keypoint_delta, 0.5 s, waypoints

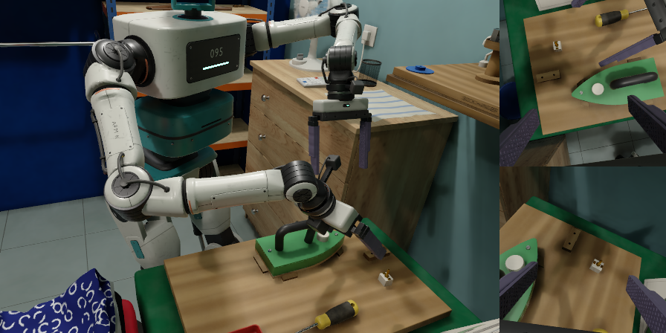R 272 538 662, 61 73 30, 59 -16 -79, 128. L 256 443 824, 10 95 -29, -94 0 -33, 128. Base. Camera 1395, 3 49 87, 100 -7 0

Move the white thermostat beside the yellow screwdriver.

R595557513549493434430541516 L500500500500500500500500500 B500500500
